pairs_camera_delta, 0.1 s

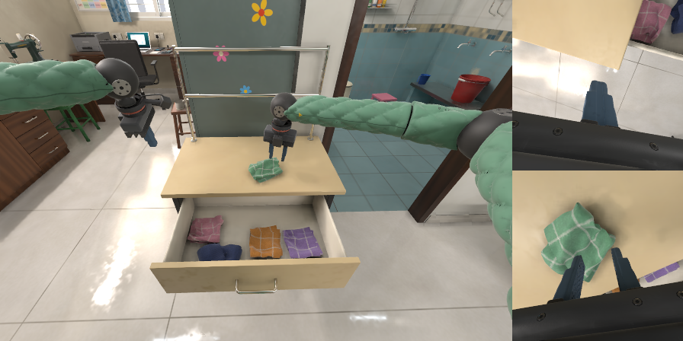R 83 -55 817, -4 73 68, 95 24 -20, 38. L -325 -89 651, -1 59 80, 3 80 -59, 0. Base. Head 0 39. Camera 1360, 0 -77 -64

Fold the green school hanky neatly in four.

R: position x=-8 y=+3 z=-3 rotation rx=-0.8 ry=+6.4 rz=+5.2 grip=-2 | L: position x=+0 y=+0 z=+0 | base forward=+0 left=+0 turn_left=+0.0
